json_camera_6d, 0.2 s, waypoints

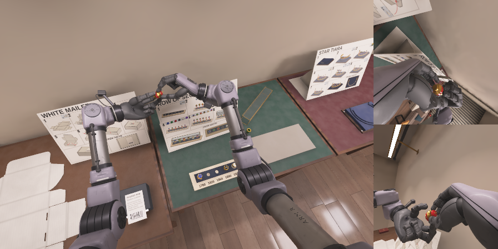R -95 -121 647, -90 35 25, -42 -82 -38, 12, tips 15 33 124, 22 61 125, 5 58 124, -12 43 56, -28 40 51. L -120 -110 651, 88 -42 -21, -24 -3 -97, 37, tips 15 -21 125, 23 -73 126, 5 -73 125, -11 -40 66, -27 -38 59. Base. Head -17 60. Camera 877, 0 -50 -87
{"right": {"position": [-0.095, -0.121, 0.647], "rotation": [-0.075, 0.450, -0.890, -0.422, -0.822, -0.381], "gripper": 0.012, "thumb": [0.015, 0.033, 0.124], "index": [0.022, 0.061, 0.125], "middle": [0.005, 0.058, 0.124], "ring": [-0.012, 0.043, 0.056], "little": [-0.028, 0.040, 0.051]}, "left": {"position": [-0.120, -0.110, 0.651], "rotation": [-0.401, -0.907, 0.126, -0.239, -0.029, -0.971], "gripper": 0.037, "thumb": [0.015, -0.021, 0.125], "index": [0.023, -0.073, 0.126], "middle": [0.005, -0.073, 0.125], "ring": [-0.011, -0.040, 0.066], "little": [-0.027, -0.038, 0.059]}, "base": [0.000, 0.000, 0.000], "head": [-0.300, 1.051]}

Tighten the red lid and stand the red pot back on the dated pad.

{"right": {"position": [-0.094, -0.122, 0.646], "rotation": [0.133, 0.745, -0.654, -0.396, -0.565, -0.724], "gripper": 0.000, "thumb": [0.017, 0.051, 0.118], "index": [0.021, 0.049, 0.121], "middle": [0.005, 0.051, 0.121], "ring": [-0.012, 0.042, 0.056], "little": [-0.028, 0.040, 0.051]}, "left": {"position": [-0.120, -0.110, 0.650], "rotation": [-0.277, -0.847, 0.453, -0.359, -0.346, -0.867], "gripper": 0.045, "thumb": [0.015, -0.017, 0.125], "index": [0.024, -0.077, 0.125], "middle": [0.005, -0.076, 0.125], "ring": [-0.012, -0.040, 0.066], "little": [-0.027, -0.038, 0.058]}, "base": [0.000, -0.001, 0.000], "head": [-0.293, 1.051]}
